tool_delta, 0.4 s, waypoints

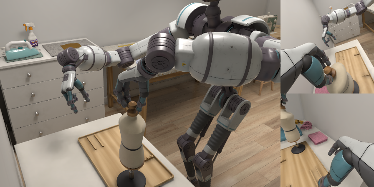R -269 627 1036, 47 87 -17, -34 0 -94, 60, tips 21 3 153, 22 112 154, 9 55 93. L -14 445 746, 0 100 2, 78 1 -62, 35, tips 21 -30 153, 34 -86 154, 9 -85 155. Camera 833, 1 48 88, 100 -3 0

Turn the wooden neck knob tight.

R500500500500501500501t499500500i500500501m500499499 L502499501500500442499t500500500i500500500m500501500
